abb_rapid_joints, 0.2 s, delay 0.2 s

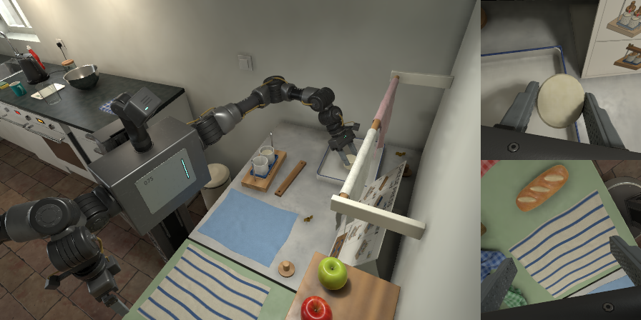R joints 160 46 -129 130 -75 45 85, 360 -330 331, 0 0 -100, -98 19 0, 110. L joints 119 87 -117 92 -58 2 -90, 517 631 146, 57 -6 -82, -11 -99 0, 52. Torso joints 672. Base. Camera 896 -282 1026, -58 48 -66, 72 68 -14
T_ROB_R: MoveAbsJ [160.4,45.6,-129.0,130.1,-74.6,44.9,85.0], vmax, fine, tool0;
T_ROB_R: g_MoveTo 110.0;
T_ROB_L: MoveAbsJ [119.4,86.6,-116.8,92.2,-57.7,2.1,-90.2], vmax, fine, tool0;
T_ROB_L: g_MoveTo 51.6;
Set_torso [671.7];
Set_base [0.0,0.0,0.0];

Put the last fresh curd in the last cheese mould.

T_ROB_R: MoveAbsJ [160.4,45.7,-129.0,130.2,-74.6,44.9,85.0], vmax, fine, tool0;
T_ROB_L: MoveAbsJ [123.4,93.5,-110.1,98.0,-70.3,11.3,-106.3], vmax, fine, tool0;
T_ROB_L: g_MoveTo 50.9;
